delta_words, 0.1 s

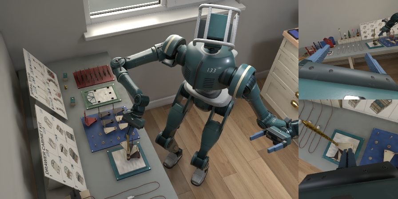R -68 1278 945, -34 81 -48, -82 0 57, 3. L 547 1124 807, -91 7 -40, -34 41 84, 110. Base. Camera 1411, 3 73 69, 100 -4 0

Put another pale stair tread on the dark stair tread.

R down 2 tipaway 0 open 2 L right 0 B500500500
